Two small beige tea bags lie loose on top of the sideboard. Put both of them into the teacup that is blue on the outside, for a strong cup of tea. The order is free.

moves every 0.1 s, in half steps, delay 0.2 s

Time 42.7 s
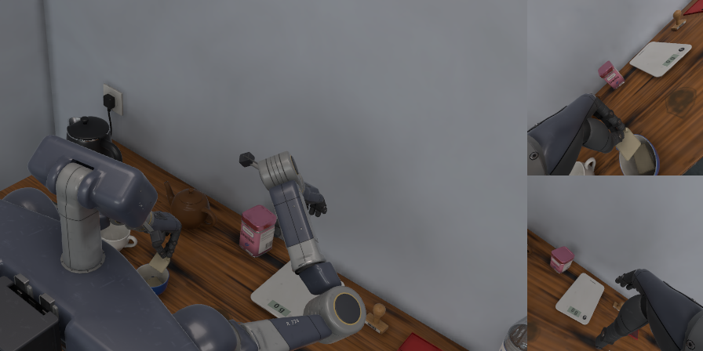C537 R547766559500600500561500579096t515488623i521606624m504606625r487607622l472604602e562752476 L473818580505600505426507433000t516465624i524454624m505454625r490458556l478459551e382793538

hold
L500500498
hold
L499502498
L499518496
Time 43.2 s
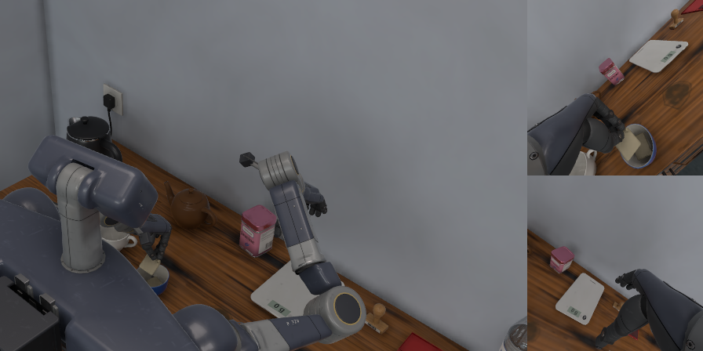C537 R547766559500600500561500579096t515488623i521606624m504606625r487607622l472604602e562752476 L469818579505600504426506433000t516465624i524454624m505454625r490457556l478459551e377794532

L499534496
L499544496
L497546495
L496542493
L494534492
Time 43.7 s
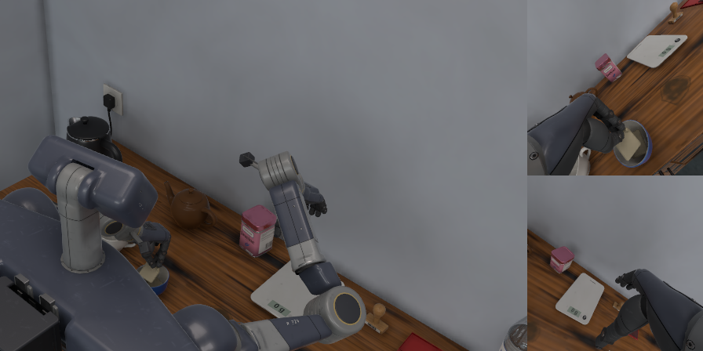C537 R547766559500600500561500579096t515488623i521606624m504606625r487607622l472604602e562752476 L468826578505600504426506433000t516465624i524454624m505454625r490457556l478459551e377796528

L496522493
L497512495t500489497m500505497
L499504498t500492498i499500500m501500499r500501502l500501501
Lt499498500i500491502m501492500r500501504l501502506
Lt499502500i500486501m501486500r500502508l501502505
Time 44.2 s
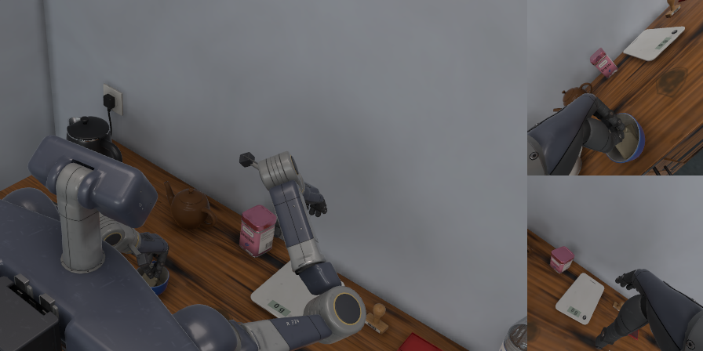C537 R547766559500600500561500579096t515488623i521606624m504606625r487607622l472604602e562752476 L467833577505600504426506433000t516465624i524454624m506454625r490457556l478459551e377799523

Lt499504500i500486501m500487500r500501505l500501504
Li500488500l500500502
Li500495499m500497500r500500502l500500502
hold
Lr500500502l500500502
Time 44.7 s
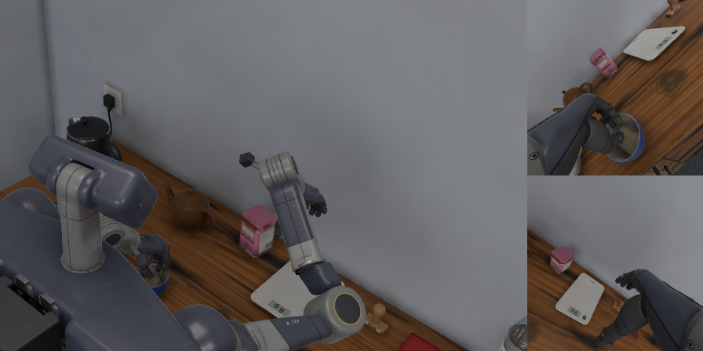C537 R547766559500600500561500579096t515488623i521606624m504606625r487607622l472604602e562752476 L467833577505600504426506433015t515467624i524438626m506438625r490459563l478461557e377799523

Lr500500502
hold
Ll501500501
hold
L500496498
L500476498
L499452496t500505500i500495500m500495500
L496426493t500514500i500487500m500486500e493478533
L491408487t500521500i500479500m500479500e490470541
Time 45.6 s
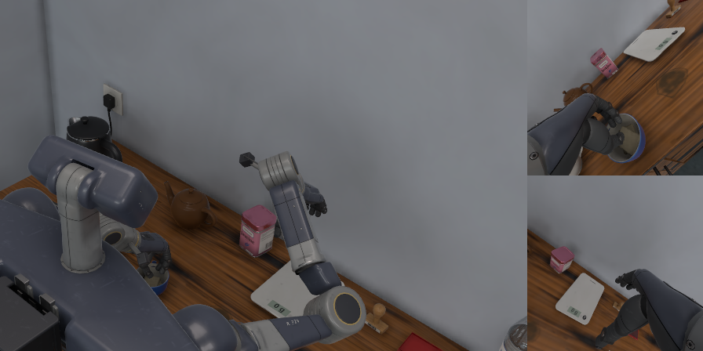C537 R547766559500600500561500579096t515488623i521606624m504606625r487607622l472604602e562752476 L467831577505600504426506433015t515468624i523438625m507438625r490460566l479461560e377798523

L483404477t500526500i500475500m500475500e487470536
L479412470t500527500i500473500m500474500e485472527
L478432472t500525499i500477500m500476500e487476519
L483454477e491484512
L491478485i500494499e496492507
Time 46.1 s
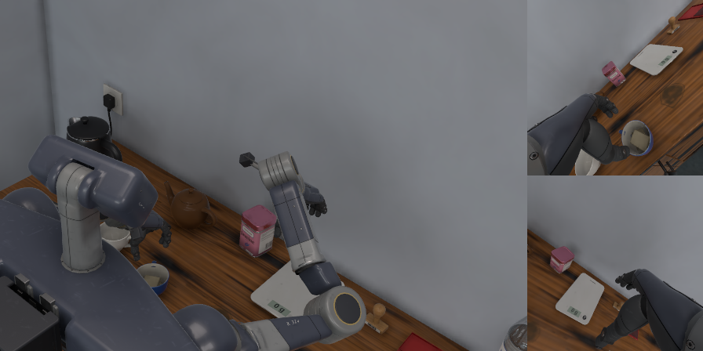C537 R547766559500600500561500579096t515488623i521606624m504606625r487607622l472604602e562752476 L464808573505600505426507433073t515497625i524409625m507409626r490460566l479461560e374791532

Le499496506
Li500499500
hold
hold
hold
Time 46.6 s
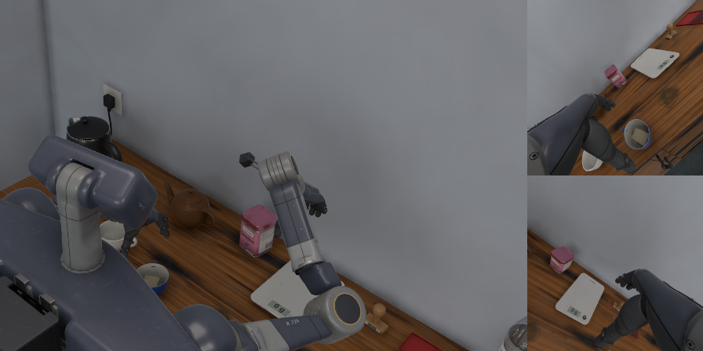C537 R547766559500600500561500579096t515488623i521606624m504606625r487607622l472604602e562752476 L462802570505600504426506433096t515512623i524394624m507394625r490460566l479461560e372789533

hold
L500498498
hold
hold
hold
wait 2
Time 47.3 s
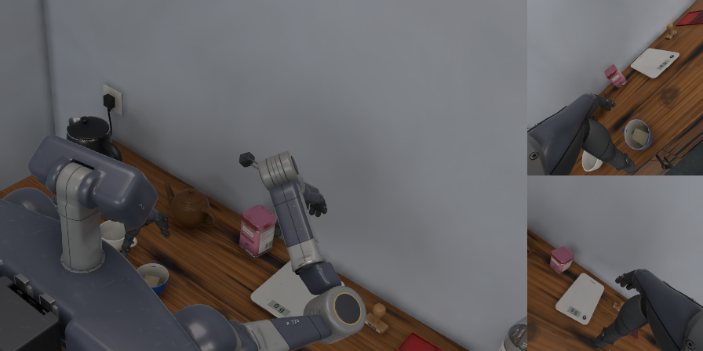C537 R547766559500600500561500579096t515488623i521606624m504606625r487607622l472604602e562752476 L462802570505600504426506433096t515512623i524394624m507394625r490460566l479461560e373789533

hold
hold
hold
hold
hold
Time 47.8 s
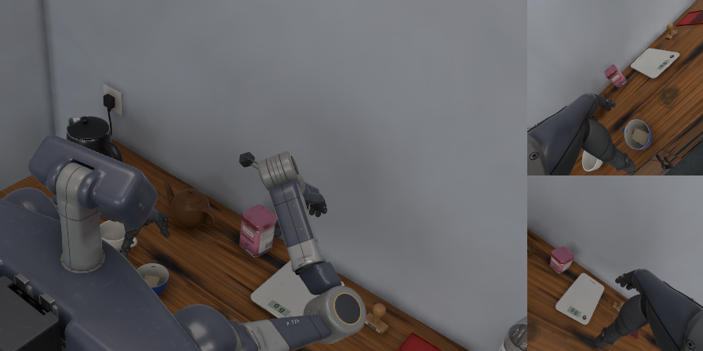C537 R547766559500600500561500579096t515488623i521606624m504606625r487607622l472604602e562752476 L462802570505600504426506433096t515512623i524394624m507394625r490460566l479461560e373789533

done
